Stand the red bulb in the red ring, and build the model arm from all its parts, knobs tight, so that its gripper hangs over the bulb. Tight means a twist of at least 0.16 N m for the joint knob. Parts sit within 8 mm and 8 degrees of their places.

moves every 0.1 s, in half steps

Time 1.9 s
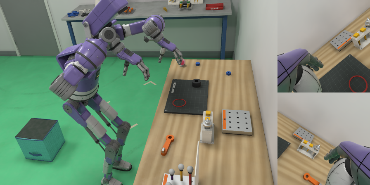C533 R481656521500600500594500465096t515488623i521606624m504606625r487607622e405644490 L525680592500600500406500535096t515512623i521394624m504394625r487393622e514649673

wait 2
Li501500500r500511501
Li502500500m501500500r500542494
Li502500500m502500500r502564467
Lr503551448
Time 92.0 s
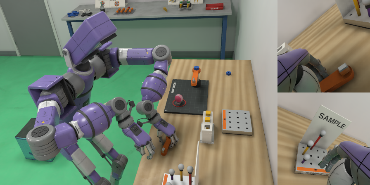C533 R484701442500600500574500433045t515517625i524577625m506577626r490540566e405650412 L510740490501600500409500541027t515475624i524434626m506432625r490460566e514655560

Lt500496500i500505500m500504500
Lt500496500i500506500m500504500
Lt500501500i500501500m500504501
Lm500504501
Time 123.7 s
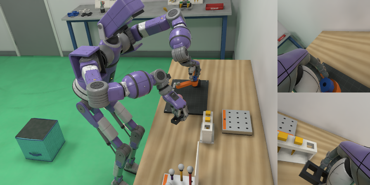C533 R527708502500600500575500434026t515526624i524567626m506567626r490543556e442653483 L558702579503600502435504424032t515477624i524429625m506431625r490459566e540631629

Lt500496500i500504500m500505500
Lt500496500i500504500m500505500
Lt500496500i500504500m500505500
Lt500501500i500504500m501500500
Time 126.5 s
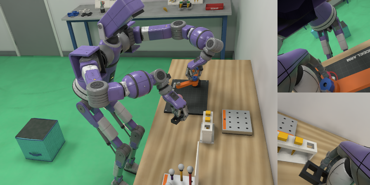C533 R527708503500600500575500434026t515526624i524567626m506567626r490543556e442653483 L559702579502600502599498485023t515473624i524434625m505437625r490457556e545651634

L500502500504568501500t502501500i499498500
Rt503525492i497485495m500488495 L502500500502528498500t501501500i499498500m500498500e495484476
Lt500502500i499498500m500498500
L500498502500494498500t500506499i500494500m500494500r500500502
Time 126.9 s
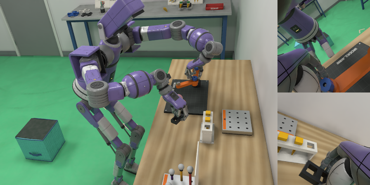C533 R527708503500600500575500434026t516526624i523567625m507567625r490543556e442653483 L559702579503600503594498465028t516475624i523431625m505434625r489458556e544648627

L500498500498458498500t499507500i501492500m501491500r500501505
L500496500498416498500t499505500i501495500r501501505e510498561
L502498502496394497500i501500500m501496500r501501506
L502498502496390497500i500502500r500501505
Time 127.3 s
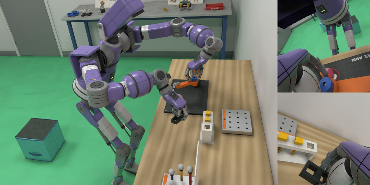C533 R527708503500600500575500434026t516526624i523567625m507567625r490543556e442653483 L559702579504600504599496511041t515481624i524425625m506426625r490459561e545648638

L500498500495386497500r500501504
L498496500495390497500t500499500e488488612
L500494502495390497500r500500501
L500496502494388499500r500500501
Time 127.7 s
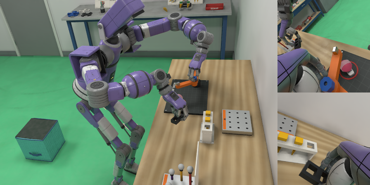C533 R527708503500600500575500434026t516526624i523567625m507567625r490543556e442653483 L559701580504600505553494585039t515480624i523426625m506426625r490460565e543646659

L498498500494394499500e472474580
L498498500495402497500
L498498500495410497500
L498498500495416497500
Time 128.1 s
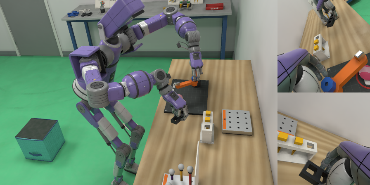C533 R527708503500600500575500434026t516526624i523567625m507567625r490543556e442653483 L559701580503600504488496599039t515480624i523426625m506426625r490460566e538640672

L496500499496420497500e492482511
L496500499496416497500e502508498
L498500498496412497500
L502500500496406497500
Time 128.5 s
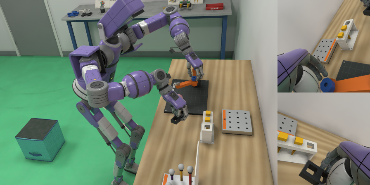C533 R527708503500600500575500434026t516526624i523567625m507567625r490543556e442653483 L559701580502600503433499574039t515480624i523426625m506426625r490460566e538639672

L500498498496398497500
L498500498497390495500e521480415
L500500498499390496500
L500502498499390496500e514486391
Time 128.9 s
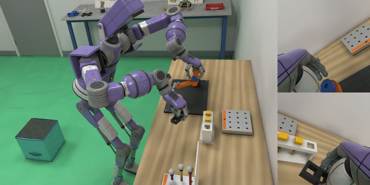C533 R527708503500600500575500434026t516526624i523567625m507567625r490543556e442653483 L559701579502600502400502507039t515480624i523426625m506426625r490460566e542637656

L498502500498388498500
L498502500498390498500e499490394
Rt501525492i499486495 L498502500500390498500e487470395
L498502498500406498500t500495500i500504500m501504500e479462410
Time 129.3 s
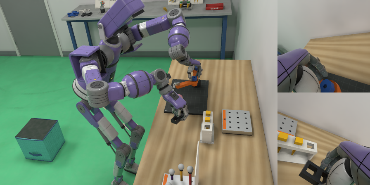C533 R527708503500600500575500434026t515525624i524566625m507567625r490543556e442653483 L559702579503600502424503435039t515480624i523426625m506426625r490460566e542633635

L498502498500448498500
Li500504500m500504500
Lt499496500i500504500m500504500
Lt499496500i500504500m500504500
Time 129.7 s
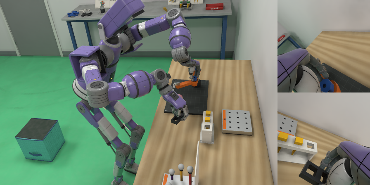C533 R527708503500600500575500434026t515525624i525566625m507567625r490543556e442653483 L559702579503600502434504425029t515475624i523432625m506431625r490460566e540631629

Lt499501500i500504500m500504500
Li500504500m500504500
Lt500502500i500504500m500499500
L500502500502520502500i500505500m500499500
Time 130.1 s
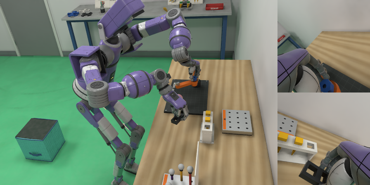C533 R527708503500600500575500434026t515525624i525566625m507567625r490543556e442653483 L559702579503600502433504426027t515477625i524436626m506433625r490460566e540631629

L500502500502562502500t500493499i500502499m500503499e500484539
Rt503525492i498487496m499488495 L500500502502594502500t501480495i499508497m499510497r500500497
L497498504504610503500t502473492i498511496m499513496
L499500504504614503500t502471490i498513496m499513495r500500497e499498604
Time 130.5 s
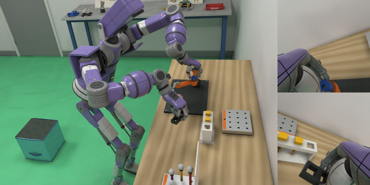C533 R527708503500600500575500434026t515525624i525566625m507567625r490543556e441653483 L558702579502600503402503483023t516474624i524437625m506435625r490460563e541629641

L502502502503610505500t502469488i498515495m500515494r500500497
L502502502503610505500t502465486i498516494m500516493e490514610
L501502504501612504500t502463483i497518492m499518491r500500497e486532607
L501500504502608502500i497518493r500499497e487542595
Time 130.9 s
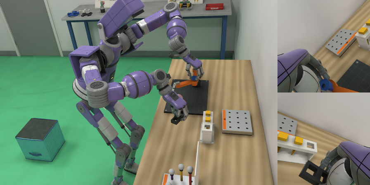C533 R527708503500600500575500434026t515525624i525566625m507567625r490543556e441653483 L558702579502600503419500558021t517473624i524437625m505435625r490460560e539631662

L503502505502596502500
L505502505502588502500t502464484r500499497
L504502503501586504500
L505502503501582504500
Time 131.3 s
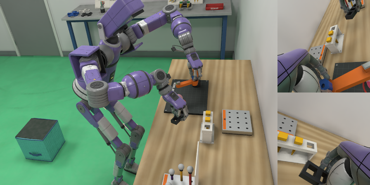C533 R527708503500600500575500434026t515525624i525566625m507567625r490543556e441653483 L558702579503600504468498595020t517472624i525438625m504435625r490459557e537637673

L506502501502580502500t501464484r500499499e510548500
Re500506500 L504502501504586503500e519570486
Rt504526492 L502502502503592505500
L502500500503602505500
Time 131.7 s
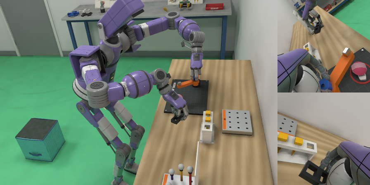C533 R527708503500600500575500434026t516525624i525566625m507567625r490543556e441653483 L559702580503600503529496596020t516472624i525439624m504435624r490458556e540648670

L500502498503608505500t501465484m502520491r500499499
L500500498505612505500
L500500498505612505500e518508391
L498500498505612503500e511496388
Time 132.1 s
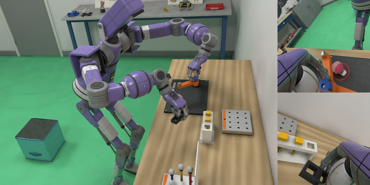C533 R527708503500600500575500434026t516525624i525566625m507567625r490543556e442653483 L559702580503600503588496547021t515472624i526439624m507434625r490457555e545652652

L499498496504612503500t501467487i496514494m499518492e503490386
L497498495505612503500t501484496i498506498m499508497
L497498493505612503500t501500500i500499500m499500500e489484396
L497498495504580501500t501501500m500499500
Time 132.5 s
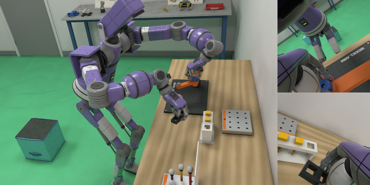C533 R527708503500600500575500434026t516525624i525566625m507567625r490543556e442654483 L559703579503600502596498472024t517474624i527437625m506434625r490457555e544651631

L499496496502538500500t499501499i500499500m501498500e492484468
L498496498t498501499i500499499m501497500
L498496498t498502499i500497499m500496500
L498498500500470498500t499507500i500491500m500492500r500502504
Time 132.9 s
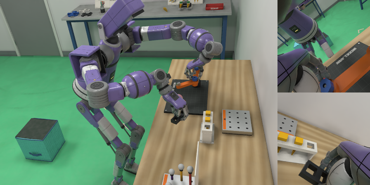C533 R527708503500600500575500434026t516525624i525566625m507567625r490543556e441653483 L559702579503600502593498464030t515477623i527434624m507430625r490457555e544649627

L500498500498428498500t499506501i497489501m500495501r500503506
L502498502498398498500t500503501i497493501m500498500r500503507
L502498502496388497500i498498500r500501506
L502496502496388497500t500498500i499501500r500500505e500496608
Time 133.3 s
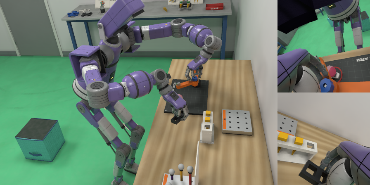C533 R527708503500600500575500434026t516525624i525566625m507567625r490543556e441653483 L559702579504600504594495533040t515481624i524425625m507426625r490460564e545650641

L500498502496388497500t500499500
L500496502495386497500e484486611
L500496502495390497500
L500498502495394497500e474478587
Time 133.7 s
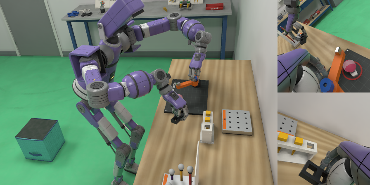C533 R527708503500600500575500434026t516525624i525566625m507567625r490543556e441653483 L559701579504600505543494590039t515481624i524426625m507426625r490460566e543647663

L498500502494400499500
L498498500495406497500e476464550
Rt502526492m499489496 L498498500495412497500
L498498500496418497500
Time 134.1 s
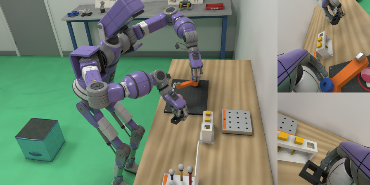C533 R527708503500600500575500434026t516525624i525566625m506567625r490543556e441654483 L559701580503600504479497598039t515481624i524426625m507426625r490460566e538641673

L498498500496416497500e497492504
L498500500496414497500
L500500500496408497500
L500500498496402497500
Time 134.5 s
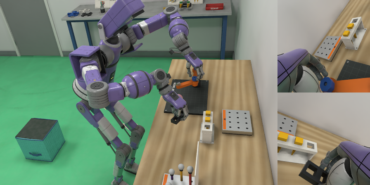C533 R527708503500600500575500434026t516525624i525566625m506567625r490543556e442654483 L559701580502600503425499566039t515481624i524426625m507426625r490460566e539639671

L500500498497394495500e521482418
L500500498497390495500
L500502498499390496500e516482391
L500504500498390498500
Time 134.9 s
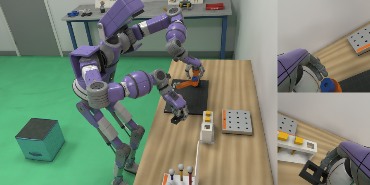C533 R527708503500600500575500434026t516525624i525566625m506567625r490543556e442654483 L559701579502600502400502495039t515481624i524426625m507426625r490460566e542636653

L498502500498390498500e505500395
L496504499500390498500e493484394
L498502500500402498500t500496500i500503500m500503500e484470407
L498502498500442498500t500495500i500504500m500504500
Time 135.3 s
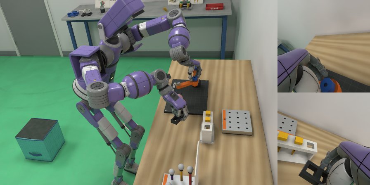C533 R527708502500600500575500434026t516525624i525566625m506567625r490543556e442654483 L559702579503600502428504430036t515479624i524428625m507428625r490460566e542633633

L498502500500478500500t500495500i500504500m500504500
L500504502t500495500i500504500m500504500
Lt500496500i500504500m500504500
Lt500501500i500504500m500504500
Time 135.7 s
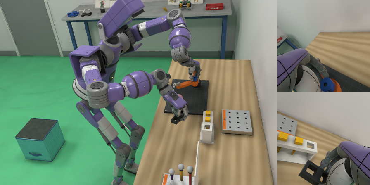C533 R527708503500600500575500434026t516525624i525566625m506567625r490543556e441654483 L559702579503600502431503428028t515475625i524432625m507433625r490460566e541633631

Lt500501500i500499500m500504500
L500500500502512500500t501489498i499504499m499504499
L500500500502552502500t502474492i498512497m499510496r500500497e500486533
L500500500502588502500t503471490i498514496m499512495
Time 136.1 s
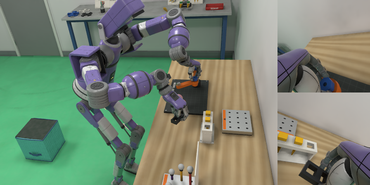C533 R527708502500600500575500434026t516525624i525566625m506567625r490543556e441654483 L559702579502600503421503439024t516473624i523433625m506434625r490460565e541632633

L499500504502604502500t501476492r500500497
Rt501526491 L500500502504608503500t501473490i499514496m500514494r500500497e499496598
L502502502503610505500t502469488i498516495m500515493
L502502502503608505500t502465485i498518494m499517492r500500497e488510608
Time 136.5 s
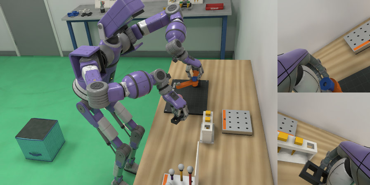C533 R527708503500600500575500434026t515525624i525566625m506567625r490543556e441654483 L559702579502600503402501520023t516472624i524433625m506434625r490460561e541631652

L502500502501608504500t503463483i497519493m499518491r500499497
L500500502502606502500
L502500500501596504500t502464483r500499497e483514562
L502502500501588504500r500499498
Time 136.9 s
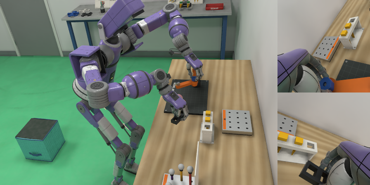C533 R527708503500600500575500434026t515525624i525566625m506567625r490543556e441654483 L559702580502600504440498580022t516471624i523433625m506435625r490458557e538635669

L504500501501584504500
L504500501502578502500e503534517
L504500499502578502500r500499499
L502502500501582504500
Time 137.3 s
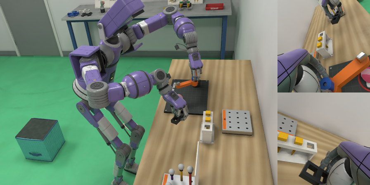C533 R527708503500600500575500434026t515525624i525566625m506567625r490543556e441654483 L559702579503600503492497600022t516471624i523433625m506435625r490457556e538640673

L502502500503588505500
L502500500503594505500
Rt503526492 L500502500504600503500
L500502500504608503500
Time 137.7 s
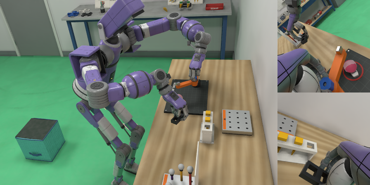C533 R527708503500600500575500434026t515525624i525566625m506567625r490543556e441654483 L559702579503600503557496582022t516471624i523433625m506434624r490457556e542647664

L500502498505608503500e521512398
L500502498505608503500
L500500500505608503500t501464483m500518492
L500502500504610503500t500479493i499511497m500510496e500502390
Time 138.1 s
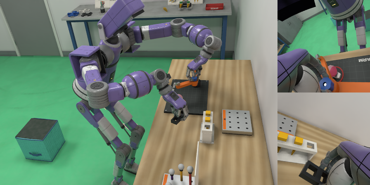C533 R527708503500600500575500434026t515525624i525566625m506567625r490543556e442654483 L559702579502600502598497518022t515471624i523434625m507434624r490457556e545650643

L500502500504610501500t500498500i500501500m500501500
L500500500504590501500t501501500i500499500m499500500
L500500500504548501500t501501500i500498500m500499500
Lt501501499i500498500m500498500
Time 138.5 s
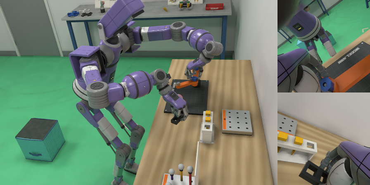C533 R527708503500600500575500434026t515525624i525566625m506567625r490543556e442654483 L559702579502600503595499468027t516474624i524432625m506433625r490457556e544650628

L500500500500502498500t500501500i500497500m500497500
L500498500500480498500t500508500i500493500m500493500r500501503e502492513
L502496500498440498500t499506500i500495500r500502506
L502496502496404497500i500498500m500497500r500502508
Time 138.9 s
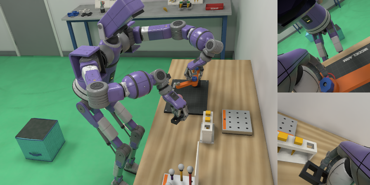C533 R527708502500600500575500434026t515525624i525566625m506567625r490543556e441654483 L559702579504600503600497494039t516480624i524426625m506426625r490459560e544650631

L501498504496390497500e505498605
Rt504526492 L500498502496386497500r500501504
L500496500495388497500e492488611
L500498500495384497500r500500502
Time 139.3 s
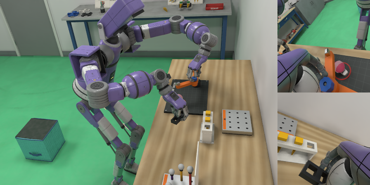C533 R527708503500600500575500434026t516525624i525566625m506567625r490543556e441654483 L559702579504600504574494567039t515481624i524426625m506426625r490460565e545649652

L498496502495388497500
L498496502495390497500e474476589
L498498500493398496500e472464566
L498498500495406497500
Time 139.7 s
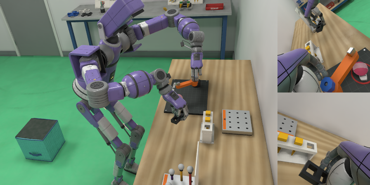C533 R527708503500600500575500434026t516525624i525566625m506567625r490543556e441653483 L559702580503600504508495600039t515481624i524426625m506426625r490460566e540643670

L498500500494414499500e480458527
L498496500495418497500e487468514
L496500501496418497500e497498504
Re500494500 L498500500496412497500e508516491
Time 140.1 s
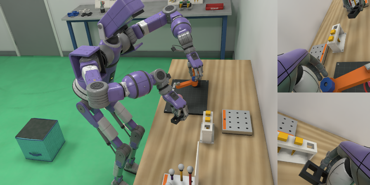C533 R527708503500600500575500434026t516525624i525566625m506567625r490543556e441654483 L559702580502600504451498587039t515481624i524426625m506426625r490460566e537638673

L500500498496406497500
L501496496496398497500
L498502498496390497500e521480417
L498500498499388496500
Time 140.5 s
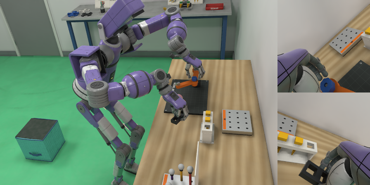C533 R527708503500600500575500434026t516525624i525566625m506567625r490543556e442653483 L559702580502600502405501532039t515481624i524426625m506427625r490460566e541638663

L500500498499386496500e515482385
L500502498499386496500
L498502500499386496500e502492390
L496504499500386498500e491482392
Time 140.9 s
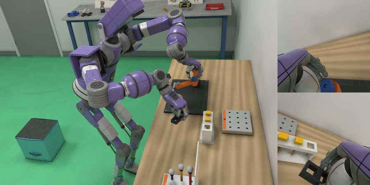C533 R527708503500600500575500434026t516525624i525566625m506567625r490543556e442653483 L559702579503600501411503454039t515481624i524426625m506427625r490460566e543636642

L498502500500390498500t500499500i500501500m500501500e481470400
L498502500500422498500t500496500i500504500m500504500e483476433
L498500498500462498500
Lt500496500i500504500m500504500
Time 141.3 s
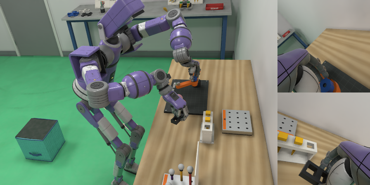C533 R527708503500600500575500434026t516525624i525566625m506567625r490543556e442653483 L559702579503600503441504419032t515477624i523430625m506430625r490460566e540632628

Lt500497500i500504500m500504500
L500502500t500497500i500504500m500504500
Lt500497500i500504500m500504500
Lt500497500i500499500m500504500
Li500501500m500501500
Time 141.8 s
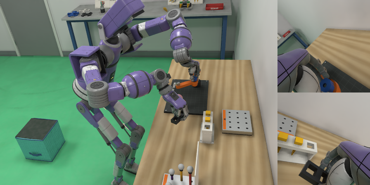C533 R527708503500600500575500434026t516525624i525566625m506567625r490543556e442653483 L559702579503600503441504420026t515475624i524433625m506434625r490460566e540632628

L500500500500518502500t501482495i499509498m500507497r500500498
L500500500502558502500t502472490i498514496m500512494r500500497
L502500502502594502500e503482566
L502500502502610502500t503471489i498516495m500514494r500500497
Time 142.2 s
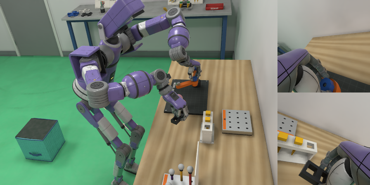C533 R527708503500600500575500434026t516525624i525566625m506567625r490543556e442653483 L559703579503600503416504446022t516472624i523434625m506435624r490459563e541630635

L500500502503612505500t503468487i498518494m499516493r500500497e500490600
L500500502503614505500t503465485i498520493m499518492
L500500502504614503500t504463484i497521493r500500497e491510613
L502500502502612502500
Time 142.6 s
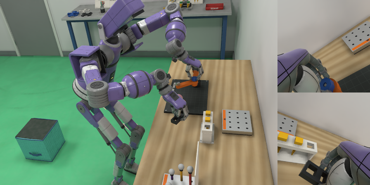C533 R527708503500600500575500434026t516525624i525566625m506567625r490543556e441653483 L559703579502600503403501524022t516472624i525435625m506436624r490459560e540630655

Rt502526492i498488497 L502500502501610504500t504463483r500499497e482522596
L502502502501602504500
L502502502503590505500
L502502500504584503500i497521492r500499498
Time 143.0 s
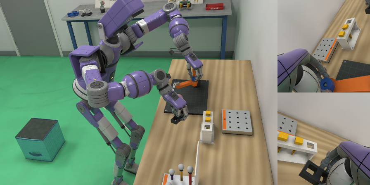C533 R527708503500600500575500434026t516525624i524567625m506567625r490543556e441653483 L558703580503600504443498582021t516471624i524434625m506436624r490458557e537634670

L504500501502580502500
L504500501501578504500e511554508
L504500499501584504500e519578496
Re502502500 L504502501503588505500e521574476
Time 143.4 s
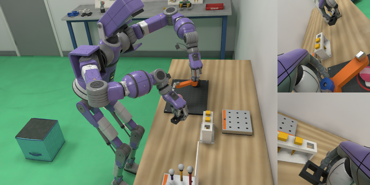C533 R527708503500600500575499434026t516525624i524567625m506567625r490543556e441652483 L559702579504600503497497600021t516472624i525434625m506436624r490458556e539643672

L502502500503598505500
L502502500505606505500
L500502500505610505500
L500502500505614503500e521510394
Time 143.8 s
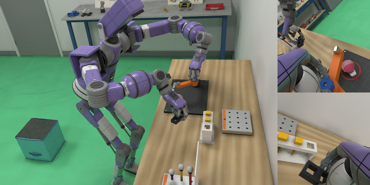C533 R527708503500600500575500434026t516525624i524567625m506567625r490543556e442653483 L559702579503600503565496576021t516472624i525434625m506436624r490458556e544652659

L500502500505616503500
L500502500505616503500e506494381
L500502500505612503500t502479493i498512496m500510496
L500502500504612501500t500498500i500501500m500501500e489482402
